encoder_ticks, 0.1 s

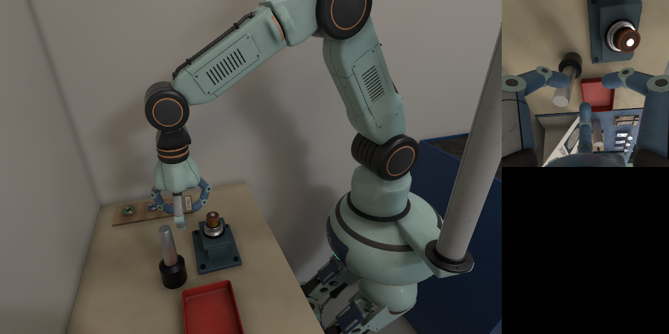R joints -10 18 96 -2 58 -141, 478 87 166, 1 0 -100, -89 46 0, 47, tips 0 -32 133, 27 16 133, -27 16 133. Torso joints 263. Base. Camera 395 576 570, -12 -85 -51, -99 14 0
1931,2250,3136,2029,2707,438,47,0,-32,133,27,16,133,-27,16,133,263,0,0,2048

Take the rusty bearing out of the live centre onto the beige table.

1968,2193,3241,2036,2663,603,47,0,-32,133,28,17,133,-28,16,133,263,0,0,2048
